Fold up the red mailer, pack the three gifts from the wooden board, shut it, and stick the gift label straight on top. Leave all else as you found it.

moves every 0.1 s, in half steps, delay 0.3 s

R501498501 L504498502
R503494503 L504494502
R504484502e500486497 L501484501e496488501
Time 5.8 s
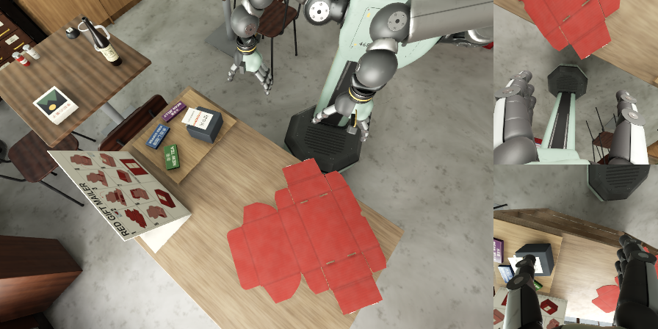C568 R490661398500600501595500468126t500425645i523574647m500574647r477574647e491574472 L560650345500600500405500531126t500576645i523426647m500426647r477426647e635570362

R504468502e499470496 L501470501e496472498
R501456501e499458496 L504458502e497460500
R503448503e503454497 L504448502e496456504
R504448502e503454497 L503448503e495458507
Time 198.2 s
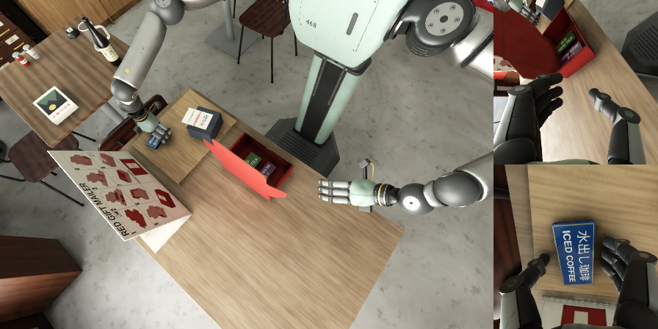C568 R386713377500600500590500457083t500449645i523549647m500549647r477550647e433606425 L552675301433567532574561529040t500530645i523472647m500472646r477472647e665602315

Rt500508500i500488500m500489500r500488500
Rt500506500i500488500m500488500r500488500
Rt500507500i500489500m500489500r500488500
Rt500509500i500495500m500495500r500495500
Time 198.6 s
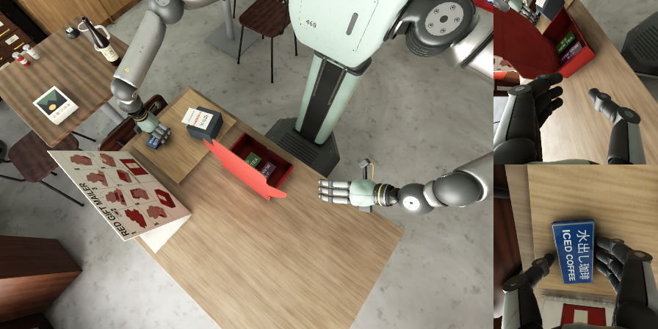C568 R386713377500600500590500457063t500458645i523539647m500539647r477540647e433605425 L552675301433567532574561529040t500530645i523472647m500472646r477472647e665602315

R503494503499500501500t500505499r500498499 L499500501500502500500t500502500i500498500m500498500r500498500
R503470503493500504500t500518496i500492498m500492498r500492498 L487502498496510501500t500506500i500495500m500495500r500494500
R503440506484500506500t500529492i500485496m500485496r500485496 L475506493490522501500t500509500i500491500m500491500r500491500
R508412506474500510500t500533489i500483495m500482495r500483495 L464514487486532502500t500509500i500492500m500492500r500492500
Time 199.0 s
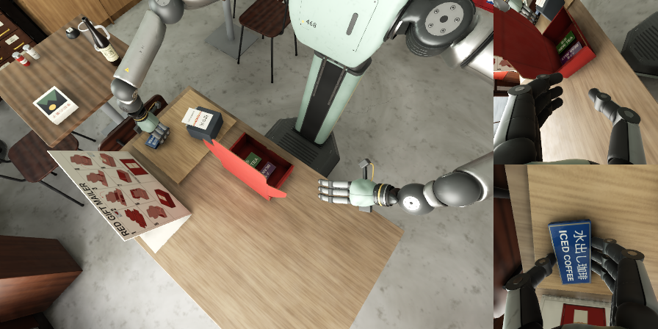C568 R386713377500600500590500457052t500461645i523531647m500531647r477531647e433605425 L552675301433567532574561529040t500530645i523472647m500472646r477472647e665602315

R521400505470500511500t500533489i500482495m500481495r500481495 L455516484484536503500t500506500
R545406497468500510500i500482495 L458512487486534502500
R570428488470500503500 L469508490489526499500
R592458479479502495500e504490555 L485506495493514498500r500499500
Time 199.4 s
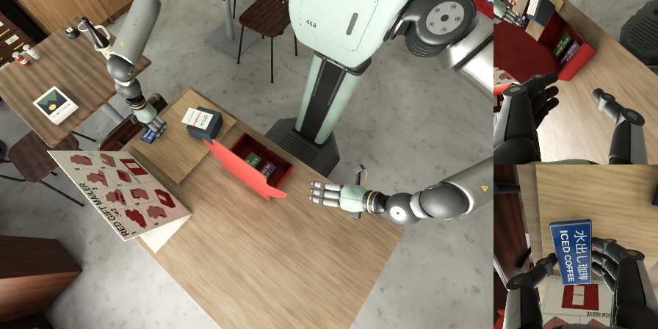C568 R387699377493599486590500457049t500464644i523530646m500530647r477531646e428597442 L546678299438568538576564511056t500537645i523464647m500464646r477464647e658608310

R608480470488506489500
R615492463492506485500 L503500500500500500500
R615498460495506483500
R617502462497506481500
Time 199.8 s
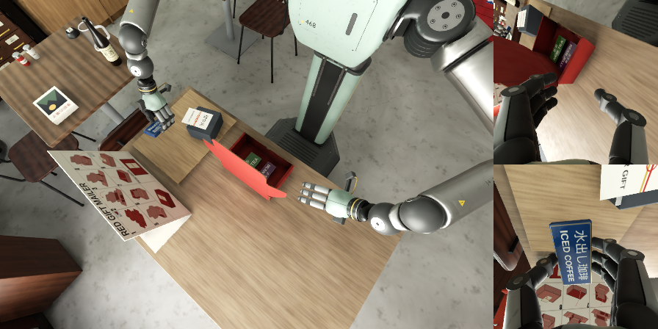C568 R403686373491594468589493456049t500464644i523530646m500530647r477531646e428592464 L540680297444571543577564494059t500539645i523462646m500463646r477463647e646614303

R612502469498506483500e497502467
R608502488502508485500e499498469
R604502508508510488500
R599504526516508491500
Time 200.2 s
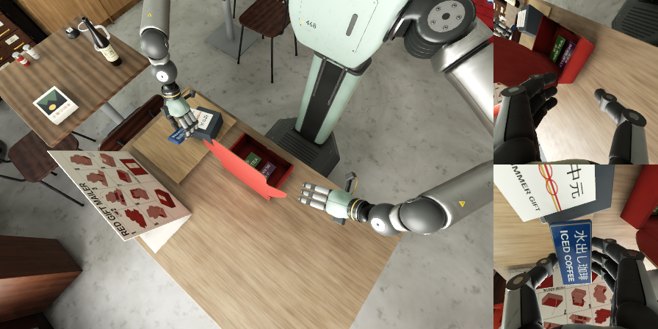C568 R428686364501594465585481451049t500464644i523530646m500530647r477531646e428594461 L540680297444571543577564494059t500539645i523462646m500463646r477462647e646614303

R593506529520508492500
R592508500520506495500
R592508468518504499500e513490383
R591508442515502502500e527488363
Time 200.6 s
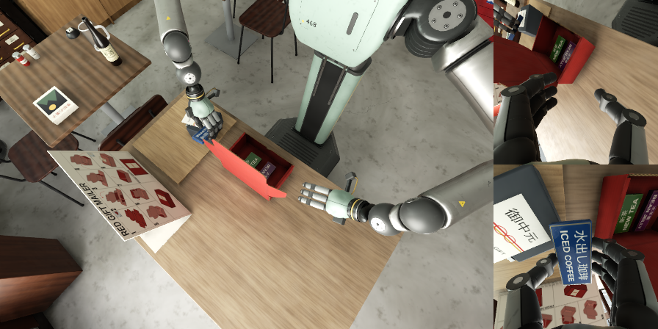C568 R451686366506596473580479444049t500464644i523530646m500530647r477531646e428593455 L540680297444571543577564494059t500539645i523462646m500463646r477462647e646614303

R590508427514500504500e543496353
R592510422514498504500e557502354
R590514424514498504500e569508362
R579528429513500505500e575516378
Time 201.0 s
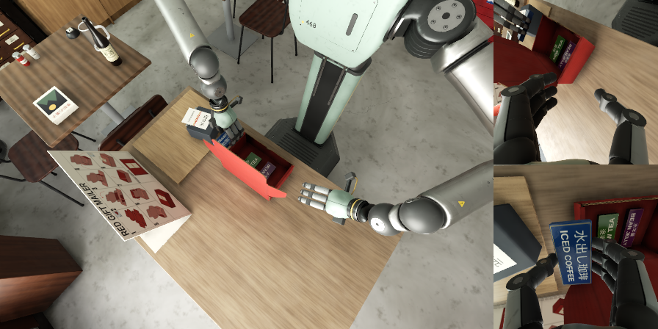C568 R471689357505599485578486439049t500464644i523530646m500530647r477531646e431592432 L540680297444571543577564494059t500539645i523462646m500463646r477462647e646614303

R568546435511500506500e580530392
R548564451508500506500e571542417
R528576469507500505500e558548445
R511566485e532542473
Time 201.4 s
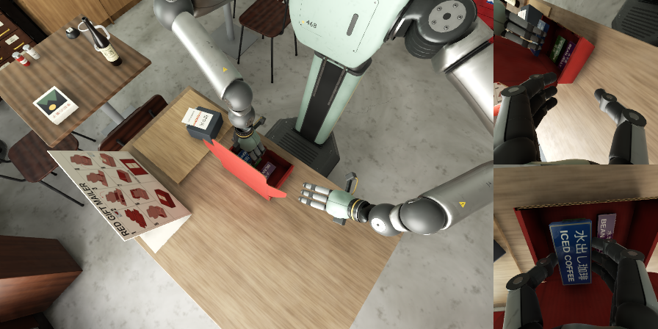C568 R489694340502600496579495439049t500464644i523530646m500530647r477531646e445593402 L541680297444571543577564494059t500539645i523462646m500463646r477462647e646614303

R501554499e516534488
R497536503
R499520501
R498518504
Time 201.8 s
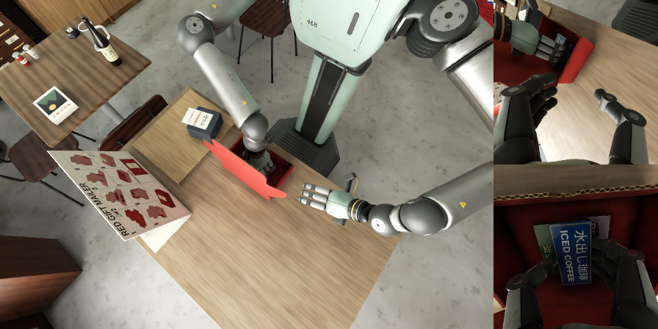C568 R495709334500600501579501438049t500464644i523530646m500530647r477531646e458603388 L541680297444571544577564494059t500539645i523462646m500463646r477462647e646614303

hold
hold
hold
hold
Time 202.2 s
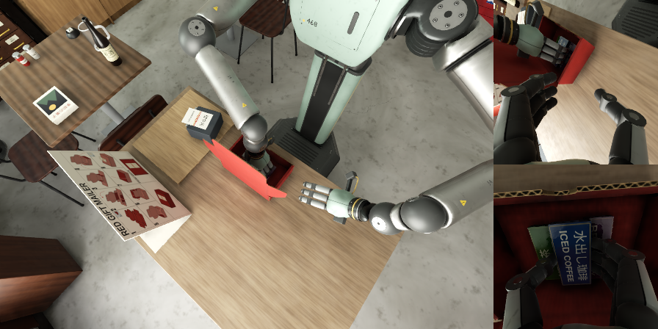C568 R495711334500600499579499439049t500463644i523529646m500529646r477530646e458605388 L541680297444571543577564494059t500539645i523462646m500463646r477462647e646614303

hold
L497498500
hold
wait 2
L491500490510494496500
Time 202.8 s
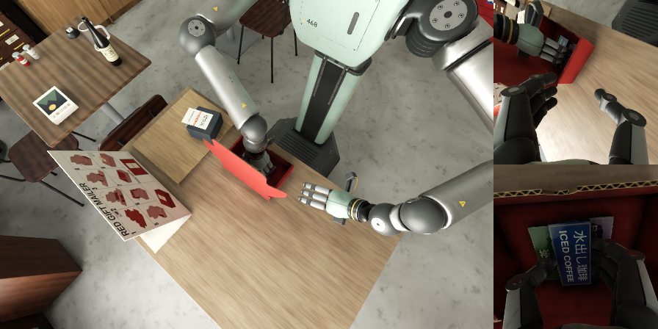C568 R495711334500600499579499439049t500463644i523529646m500529646r477530646e458605388 L541680297444571543577564494059t500539645i523462646m500463646r477462647e645614303

L481500479523486493500
L476502471532480490500
L471502465537476488500
L468502462543474485500
L468502462545474487500
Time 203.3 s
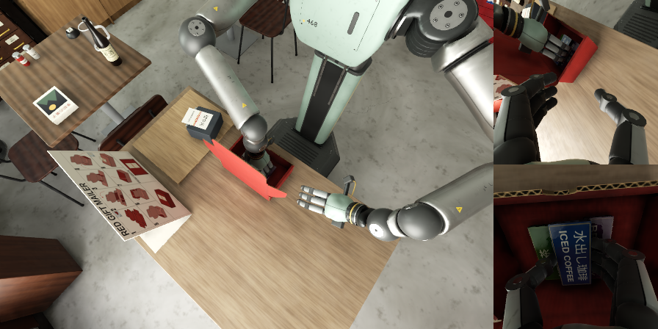C568 R495711334500600499579499439049t500463644i523529646m500529646r477530646e458605388 L539680295444568547578562504059t500539645i523462646m500463646r477462647e642616301

L468502462545474487500e430508485
L468502462543472485500e433496483
L467502460543472485500e429492484
L468502462543474485500e423492489
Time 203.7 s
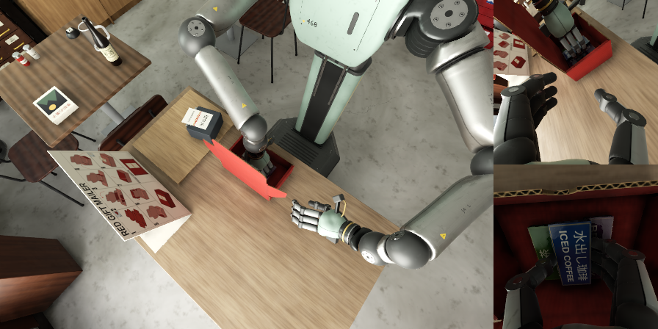C568 R495711334500600499579499439049t500463644i523529646m500529646r477530646e458605388 L532680286440557556580548537059t500539645i523462646m500463646r477462647e628620297

L466504463542474486500e420496492
L463506468539476486500e416502500
L453508481532480490500e418510504
L441508494522486494500
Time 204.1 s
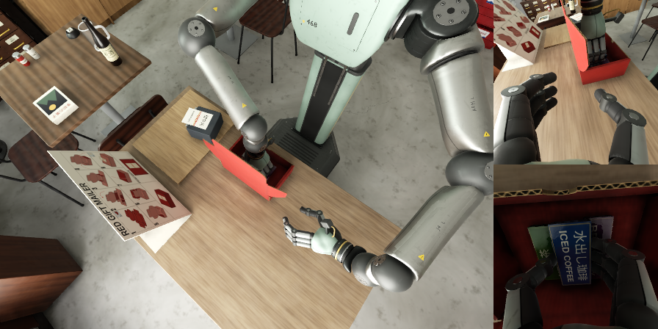C568 R495711334500600499579499439049t500463644i523529646m500529646r477530646e458605388 L525681278434544561573521565059t500539645i523462646m500463646r477462647e613619294

L438510518512492495500
L446508538e502530509
L472504552e551542508
L499498558e577548514
